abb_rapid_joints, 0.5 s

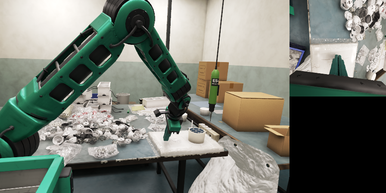R joints 99 40 36 105 -9 31 29, 584 -614 808, 51 0 -86, 86 -10 50, 1. Camera -236 -325 1197, 96 -20 -20, -20 -98 3
MoveAbsJ [98.8,39.6,35.9,104.9,-9.0,30.8,29.4], vmax, fine, tool0;
g_MoveTo 1.5;

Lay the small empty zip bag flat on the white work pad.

g_MoveTo 39.5;
